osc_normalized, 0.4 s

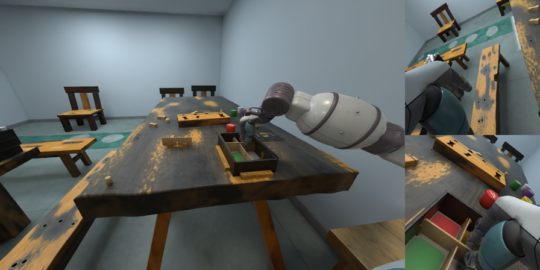R 598 -538 1035, 4 -2 -100, 91 -41 4, 0, tips 22 48 152, 30 65 154, 5 65 154. L 649 251 1286, 0 0 -100, -100 0 0, 119, tips 21 14 152, 30 -130 154, 6 -130 154. Base. Head -34 24. Camera 239 -51 1324, 76 -51 -41, -56 -83 0

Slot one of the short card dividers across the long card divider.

[-0.002, -0.001, -0.046, 0.000, 0.000, 0.000, 1.00, 0.000, 0.000, 0.000, 0.000, 0.000, 0.000, 0.000, 0.000, 0.000, 0.000, 0.000, 0.000, 0.000, 0.000, 0.000, -1.00, 0.000, 0.000, 0.000, 0.000, 0.000, 0.000, 0.000, 0.000, 0.000, 0.000, 0.000, 0.000, 0.000, 0.000]
